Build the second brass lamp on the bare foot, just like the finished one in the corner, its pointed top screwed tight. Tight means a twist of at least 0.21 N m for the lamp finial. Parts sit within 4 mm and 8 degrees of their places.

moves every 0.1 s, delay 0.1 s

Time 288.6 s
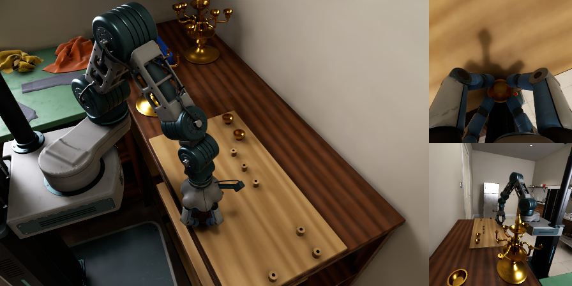C547 R490702373500600500429500430035t500473656i527500656m500527657r473500656e454580402

R497475520500492500500
R494474532500488500500
R492475542500485501500
R491477547501484501500
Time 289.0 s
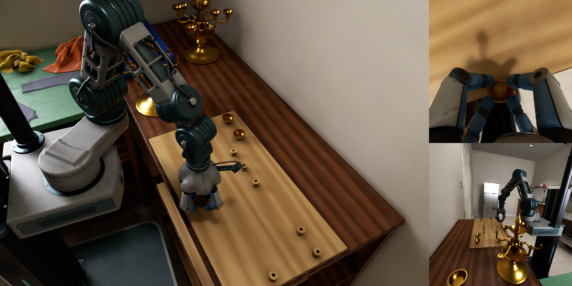C547 R488692383501600499439500421035t500473656i527500656m500527657r473500656e444574412

R492479550501484500500
R491481550500484500500
R490482551500483501500
R491482551501483501500
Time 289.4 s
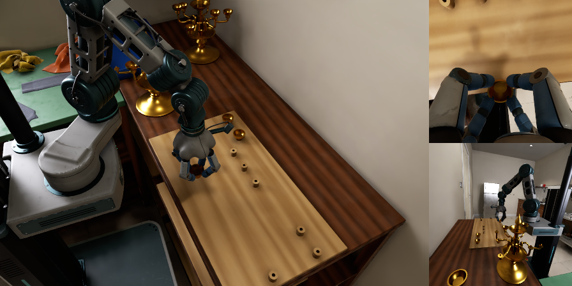C547 R484683404501600499460500408035t500473656i527500656m500527657r473500656e431570424

R492482551501484500500
R491482550500484500500
R490482551500484500500
R491482551501483500500
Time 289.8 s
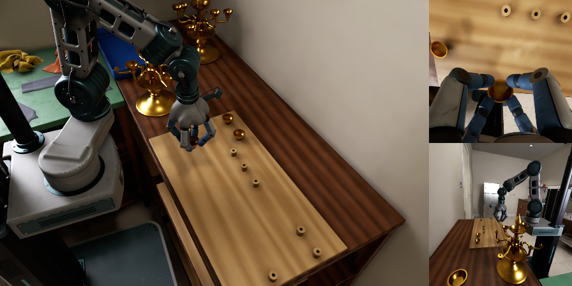C547 R480675426500600499483499401035t500473656i527500656m500527657r473500656e420569430

R492482550501483501500
R492481550500484501500
R491482551500484500500
R491482551501484500500m500455468
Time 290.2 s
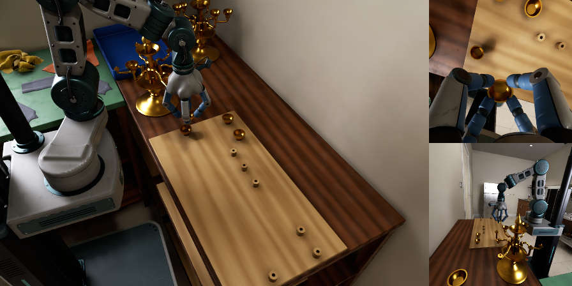C547 R477667448500600499507499400035t500473656i527500656m500527657r473500656e414568433

R491482550501483500500e495503511
R492482550501483500500
R490482551501484500500
R491482551501484500500
